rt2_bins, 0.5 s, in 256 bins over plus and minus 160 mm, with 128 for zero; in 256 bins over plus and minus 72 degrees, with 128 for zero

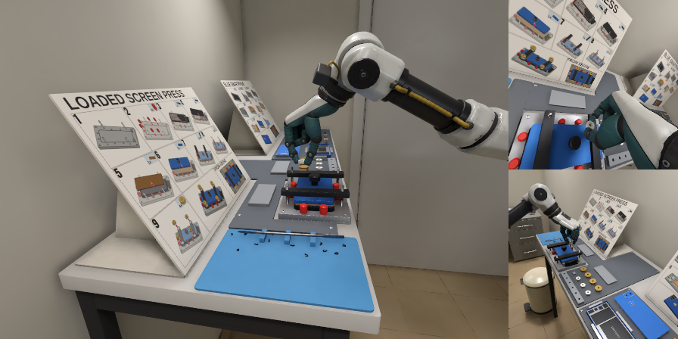R 646 -385 82, 1 -1 -100, 78 -63 1, 4, tips 15 33 124, 16 59 125, 7 45 63, -10 42 56, -22 42 51. Base. Camera 719 171 240, 5 -95 -31, -100 -4 -6

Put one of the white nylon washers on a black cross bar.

0 155 177 129 128 128 128 255 128 128 128 128 128 128 128 128 128 128 128 128 128 128 128 128 128 128
